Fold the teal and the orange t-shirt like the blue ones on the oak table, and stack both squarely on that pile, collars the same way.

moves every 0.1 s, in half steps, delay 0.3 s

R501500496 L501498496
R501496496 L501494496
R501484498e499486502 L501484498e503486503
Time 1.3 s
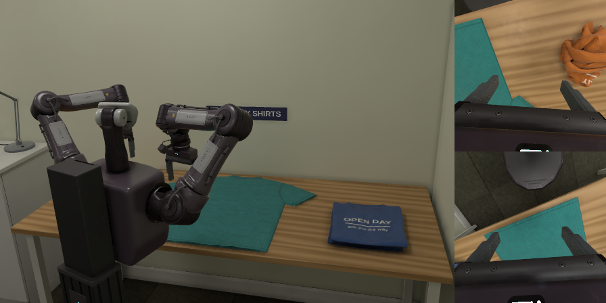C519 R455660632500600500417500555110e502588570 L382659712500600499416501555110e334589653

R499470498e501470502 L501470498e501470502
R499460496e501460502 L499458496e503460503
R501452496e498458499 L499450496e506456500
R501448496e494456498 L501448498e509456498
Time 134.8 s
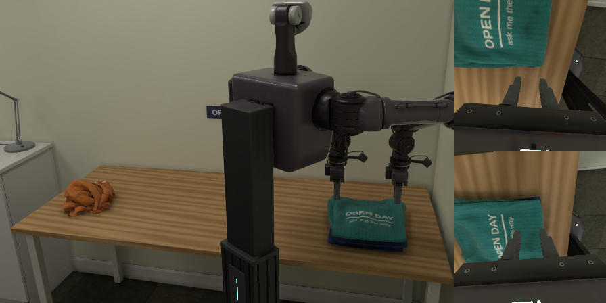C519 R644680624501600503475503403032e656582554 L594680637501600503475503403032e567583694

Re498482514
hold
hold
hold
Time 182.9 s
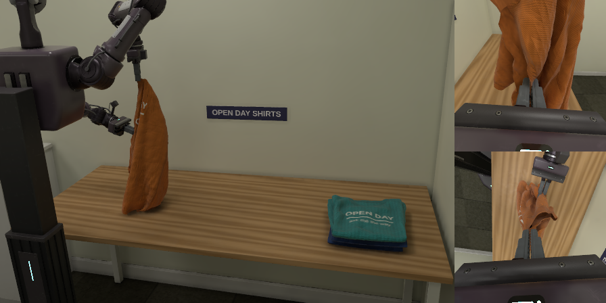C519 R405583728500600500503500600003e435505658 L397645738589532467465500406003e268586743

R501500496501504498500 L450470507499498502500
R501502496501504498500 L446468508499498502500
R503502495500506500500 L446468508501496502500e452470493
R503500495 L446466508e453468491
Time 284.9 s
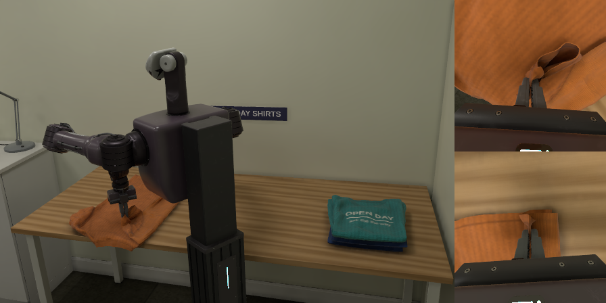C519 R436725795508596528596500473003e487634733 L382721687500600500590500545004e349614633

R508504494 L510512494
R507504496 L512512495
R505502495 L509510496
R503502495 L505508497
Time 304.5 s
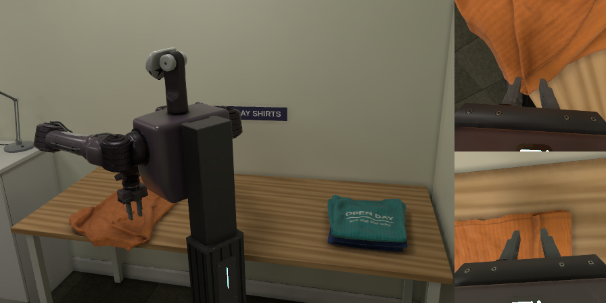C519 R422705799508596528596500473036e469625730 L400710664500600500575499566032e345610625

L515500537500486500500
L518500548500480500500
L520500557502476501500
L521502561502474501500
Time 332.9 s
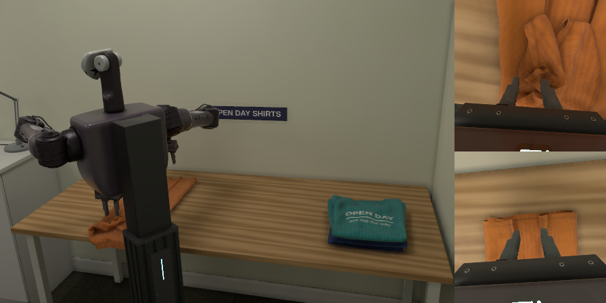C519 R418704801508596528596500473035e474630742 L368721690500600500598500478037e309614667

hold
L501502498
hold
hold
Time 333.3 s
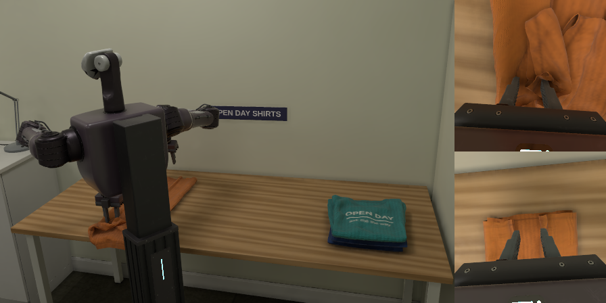C519 R419704801508596528596500473035e474630742 L368728690500600500598500478037e310619667

L503500497500500500490
L505500497500500500490
L505498497500500500490
L505498495500500500490
L505500495500500500490
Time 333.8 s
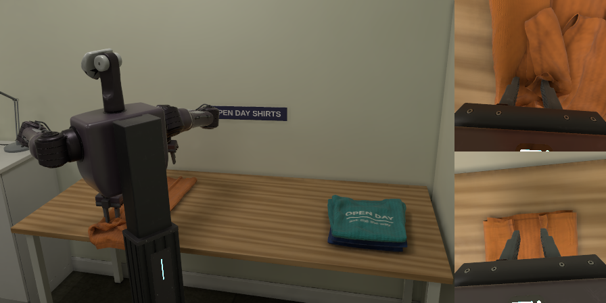C519 R418704801508596528596500473035e474630742 L368728690500600500598500478037e310619667

L505500495502500501490
L505500495
L505500495500500500497
L507498496
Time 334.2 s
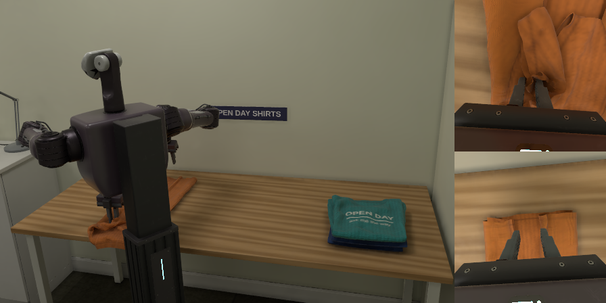C519 R418704801508596528596500473035e474630742 L370728690500600500598500478012e311620668

L507498498500500500495
L505500495
L505500495
hold
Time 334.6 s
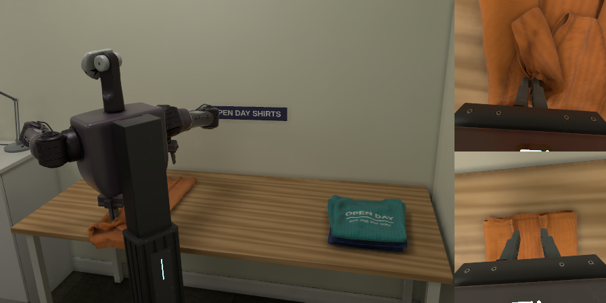C519 R418704801508596528596500473035e474630742 L371728689500600500598500478003e311620668

hold
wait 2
L501492498
L503484497
L505478495
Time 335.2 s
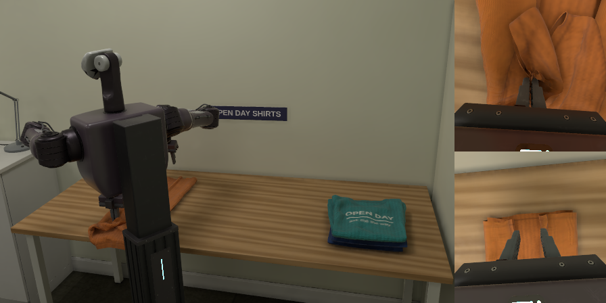C519 R418704801508596528596500473035e474630742 L372728689500600500598500478003e312620669

L507474496
L510472494
L515472492
L519472491
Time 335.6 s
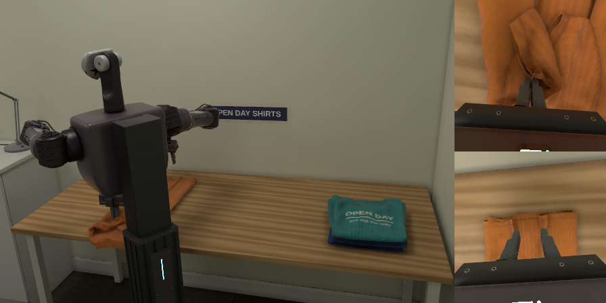C519 R418704801508596528596500473035e474630742 L373725689500600500598500478003e312619669

L522472489
L523476490e514488510
Re495498503 L526482488e518490511
L528490487
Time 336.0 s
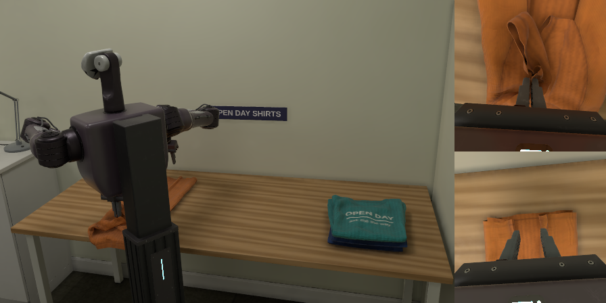C519 R418704801508596528596500473035e474630742 L376719688500600500598500478003e313616670

L528496489
L525504490501500498500
L522510489
L519514491
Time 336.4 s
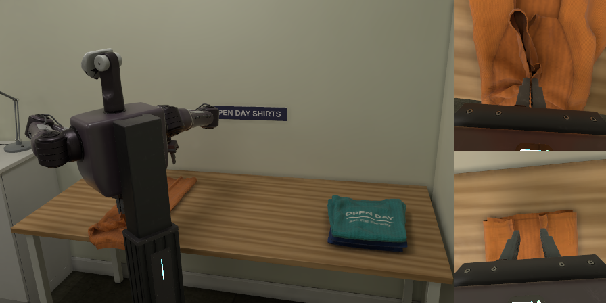C519 R418704801508596528596500473035e474630742 L381715686499600500598501478003e317614672

L517518492
L512520493
L508518494
L505516495
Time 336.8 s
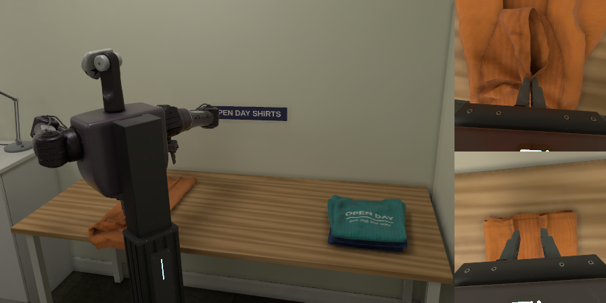C519 R418704801508596528596500473035e474630742 L386717684500600500598500478003e321617674

L503514497
L501508496
hold
hold
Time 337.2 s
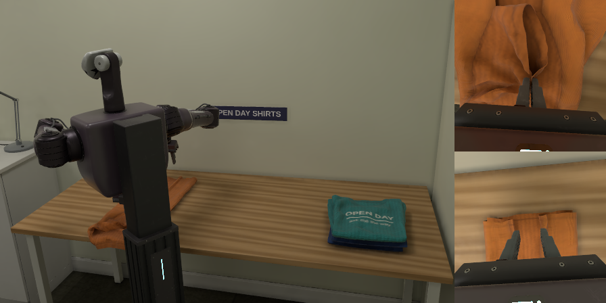C519 R418704801508596528596500473035e474630742 L389722683500600500598500478003e323620675

L503504497
L505510497
L507512496
L507510496500500500512
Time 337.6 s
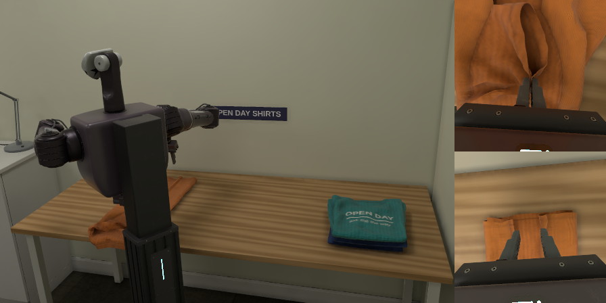C519 R418704801508596528596500473035e474630742 L389723683500600500598500478003e324620675

L507506496
L505502495
L503500497e493524494
Le483550485
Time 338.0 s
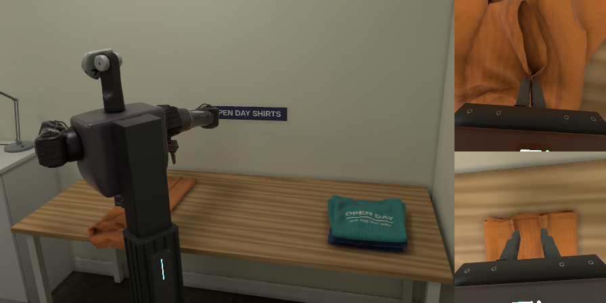C519 R418704801508596528596500473035e474630742 L390725683500600500598500478003e325622675

Le480560480
Le485564477
Le490562477
L501500498500500500515e494556478
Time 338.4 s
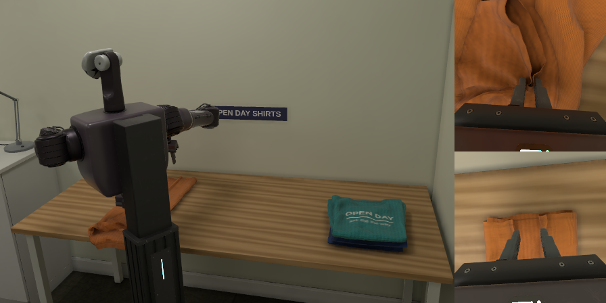C519 R419704801508596528596500473035e474630742 L391726682500600500598500478015e324628674

L505498495
L514498493
L516500494e515486512
L512500493e513480514
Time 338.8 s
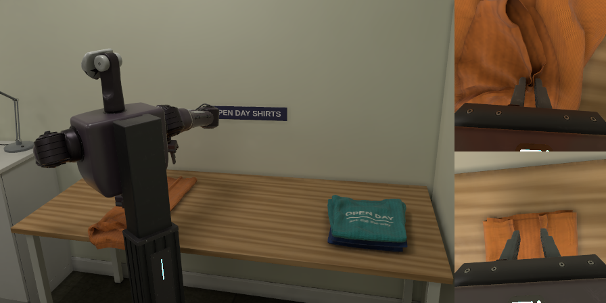C519 R418704801508596528596500473035e474630742 L391726682500600500598499478015e321641669

L512498493e513484512
L517496490e518488511
L519494493e516494509
L519490493e516510502
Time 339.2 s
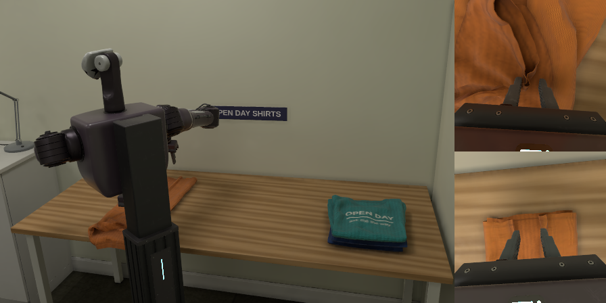C519 R419704801508596528596500473035e474630742 L394726681500600500598500478030e324640671

L519484493
L516478496
L512472503e513478512
L509464513e510464515
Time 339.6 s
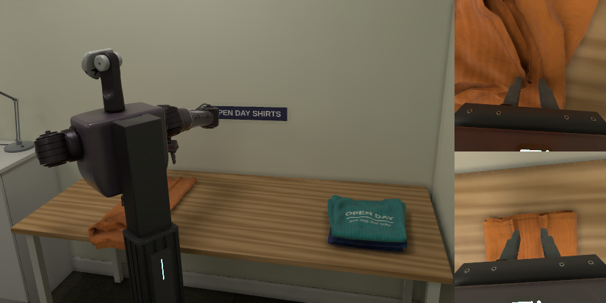C519 R419704801508596528596500473035e474630742 L399724680500600500598500478030e328639672

L504458524e506450516
L499454533e504430518
L494454546e502420515
L490454553e504424509
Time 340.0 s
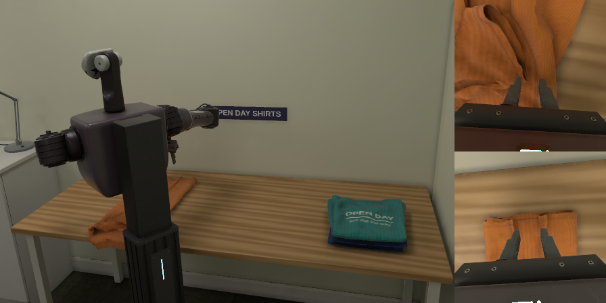C519 R419704801508596528596500473035e474630742 L401716683500600500598500478030e331632676

Re495494503 L490460553e509424506
Re496506501 L491470547e514428504
L492480537e512450501
L493486525e506472500
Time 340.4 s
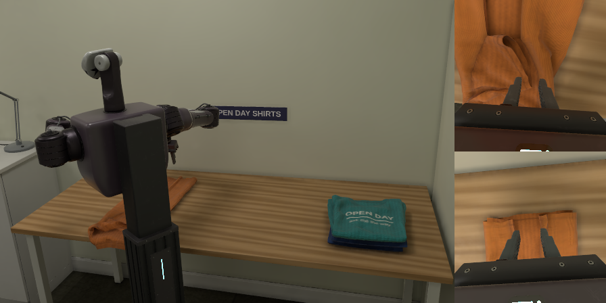C519 R418704801508596528596500473035e474630742 L400707693500600500598500478030e331619678

L494492513e506484500
Le502496501
hold
hold
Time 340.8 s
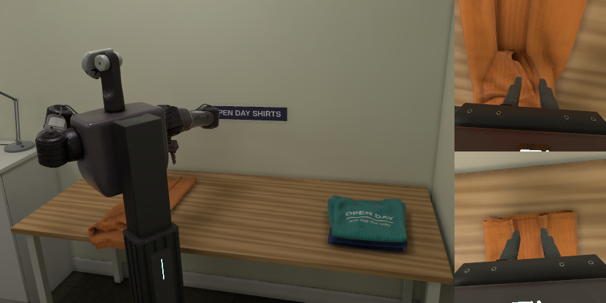C519 R419704801508596528596500473035e474630742 L398703701500600500598500478030e333608678

hold
hold
R505494495499506502500 L494496507502504501500
R510490492499510502500 L489494520504508501503
R516486488499516504500e511484499 L480490534506512500500
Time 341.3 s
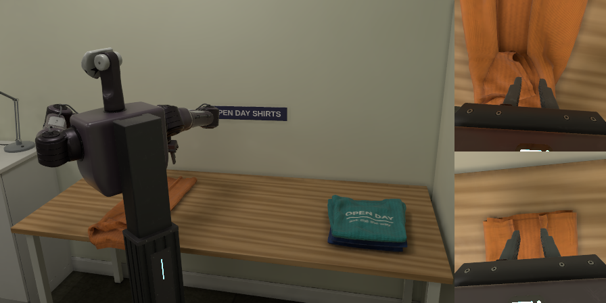C519 R418704801508596528596500473035e474630742 L398703702500600500598500478030e333607678

R521484485498520506503e518476496 L475484545506518500504
R525480484498524508500e520476493 L470482552508520500500
R527480483498526508504e519482491 L468482558508522500507
R529478483498528508500e519482491 L467480560508524500500
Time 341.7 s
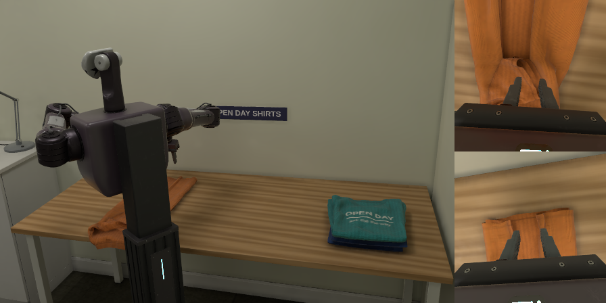C519 R421702799508596527593502464035e477626741 L395702708500600503596501471030e332604677

R530480481496528507500e519480491 L467480560510524501509
R530478481496528507500e520482489 L466480557510522501500
R528478481498526508500e520482487 L467480560508522500500
R527480483498526508500e520480489 L467482560508522500500
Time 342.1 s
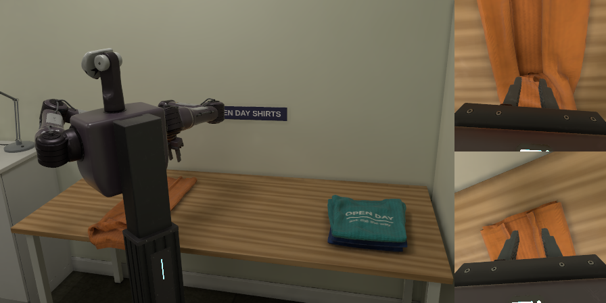C519 R427699796507597524585506448039e481623739 L389698719501600508590502457031e330601676

R527480483496526507503e520480489 L468482558510522501503
R527480484497526505500e518486488 L471482554508522500500
R523482483498522506504e514486487 L473484547508520500500e506498502
R518488486499516504500e511488490 L480488534506514500500e506496500
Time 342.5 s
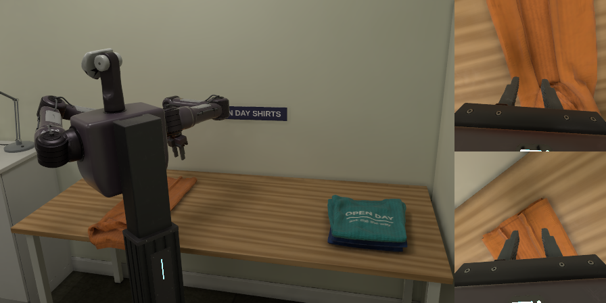C519 R434694793506598520570510430039e488617735 L380694735503599515580507440042e329597675

R513490491499512504500e505494495 L486490523504508499500
Re500498500 L493492511502504501500
R501496496500502500500 L498496501502502501500
hold
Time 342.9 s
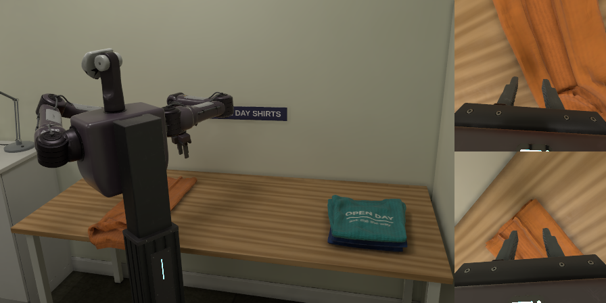C519 R438691790505598518559511420043e491615732 L375691744505598519572510431042e329596675

hold
hold
R501498496
hold
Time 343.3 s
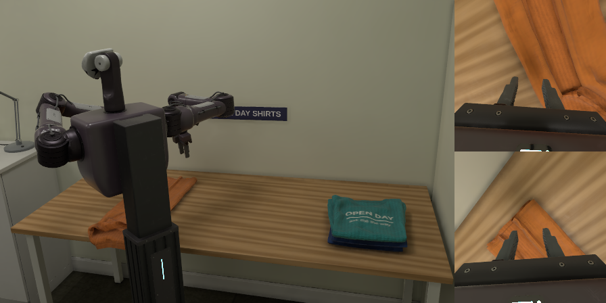C519 R439691790505598517557511419043e492615732 L375691746506598520570510430042e330595675

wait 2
R499498498 L499500496
R497498497 B500500499
R496498499 L497498495 B500500498
R494498498500498500500 L495498495500498500500 B501501497
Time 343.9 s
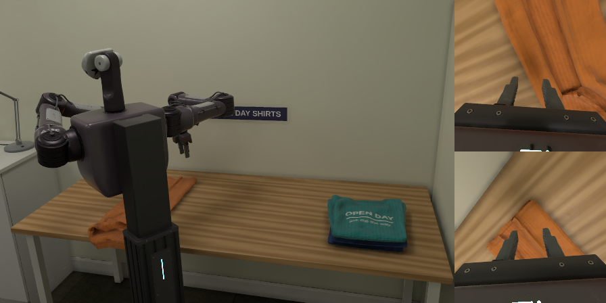C519 R439691790505598517557511419043e492615732 L375691746506598520570510430042e330595675

R492498498 L495498495 B501501496
R490498497500498500500 L493498494500498500500 B501501495
R490496499500498500500 L493498494 B501501494
R490496499500498500500 L494498492500496500500 B502502493
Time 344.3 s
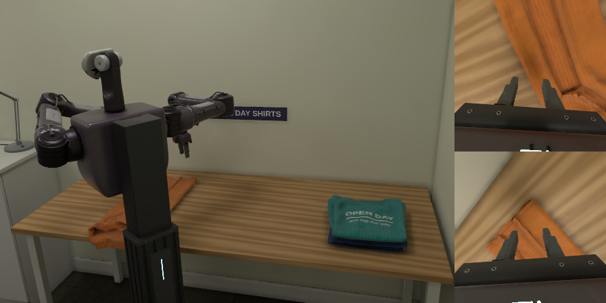C519 R439691790505598517557511419043e491615732 L375691746506598520570510430042e329595675

R488498499500496500500 L492498492 B502502492
R484498500500496500500 L490498491500496500500 B502502491
R483498502500496500500 L490498491500496500500 B502502491
R483498502500496500500 L490498491500496500500 B503502490
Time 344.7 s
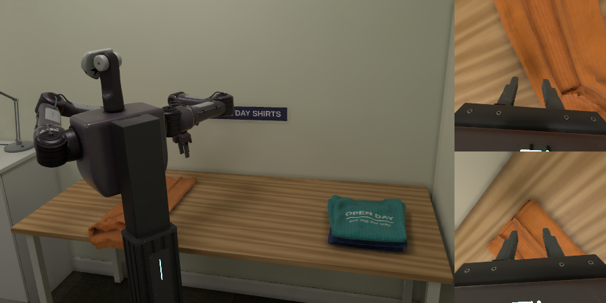C519 R439691790505598517557511418043e491615732 L375691746505598520571510430042e328595676

R481498501500496500500 L488498491502496501500 B503502489
R479498501502496501500 L486498490502496501500 B503502487
R477496500502494501500 L486498490500494500500 B503502486
R477496500500494500500 L486498490500494500500 B503503486
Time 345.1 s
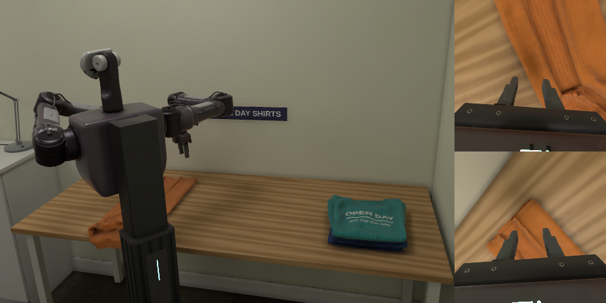C519 R439691790505599516557511419043e490614732 L375691745505598520571510430042e326595678

R475498502500494500500 L485500488500494500500 B503503486
R472498503500494500500e479494515 L483500487500494500500 B504503485
R472498503500494500500e479492517 L483498487500494500500 B504503483
R472498503500492500500e479494517 L481498487500492500500 B504504482
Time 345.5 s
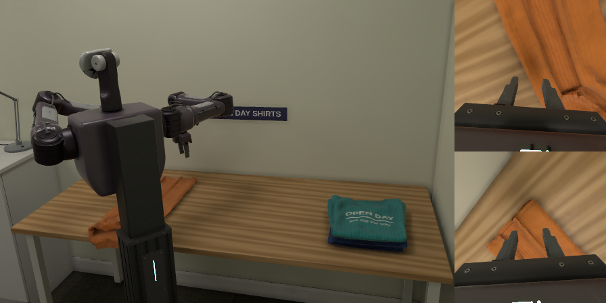C519 R439691790505598517557511419043e490614731 L375691746505598520570511430042e324594680

R470498502500492500500 L481498487500492500500 B504504482
R468496502502492501500 L481498487500492500500 B504504482
R468498502500492500500 L479498486500494500500 B504504481
R466498503500492500500 L479498486500492500500 B505504480
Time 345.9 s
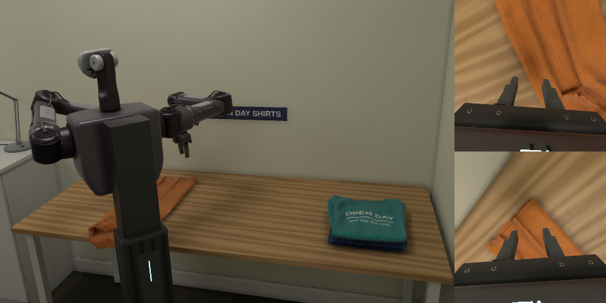C519 R439691790505599516557511419043e489613730 L375691746505598520571511430042e320594685

R465498505500492500500 L479498486500492500500 B505504480
R465498505500492500500 L479500486500492500500 B505504479
R464498503500492500500 L477498486500492500500 B505504479
R464498503502492501500 L477498484500492500500 B505504478
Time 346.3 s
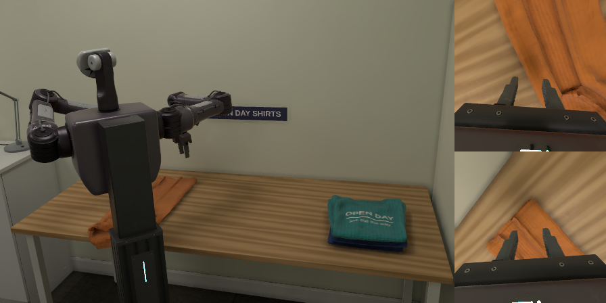C519 R439691790505598517557511419043e489612729 L375691746505598520571511430042e317593689

R462498502502492501500 L476498483500490500500 B505504478
R462498504500490500500 L476500483500490500500 B505505477
R462498504500490500500 L475500485500490500500 B505505477
R460498504500490500500 L473500484500490500500 B506505477
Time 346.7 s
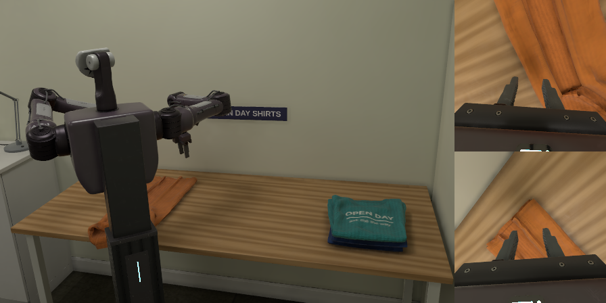C519 R439691790505598517557511419043e488612728 L375691746505598520570511430042e314593693

R459496506500490500500 L474498483500492500500 B506505476
R459498506500492500500 L475498485500492500500 B506505476
R460498504500492500500 L476498483500490500500 B505504476
R459496506502490501500e472492519 L476498483500490500500 B505504476
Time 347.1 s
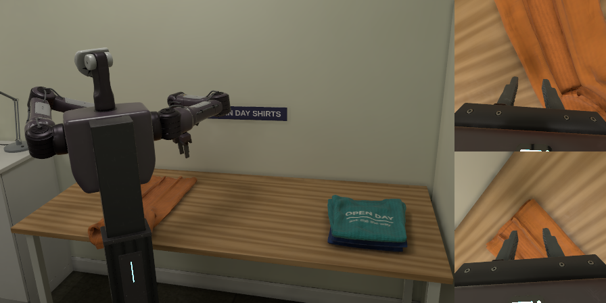C519 R439691790505598517557511419043e486612727 L374691745505598520571511430042e310593700

R459496506502490501500 L476498483500490500500 B506505475
R458498503500490500500 L474498483500490500500 B506505475
R455498505500490500500 L471498484500490500500 B506505475
R457498505500490500500 L471500484500490500500 B506505476
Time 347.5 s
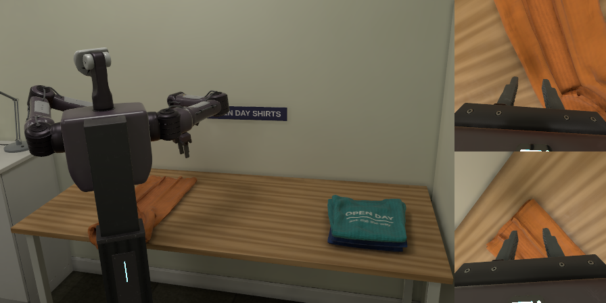C519 R439691790505598517557511419043e486611726 L375691746505598520570510430042e309593704

R459498506500490500500 L474500483500490500500 B506505476
R460498504500490500500 L474498483500490500500 B505505476
R460498504500490500500 L476498483500490500500 B505505475
R458498503500490500500 L476498483500490500500 B506505475
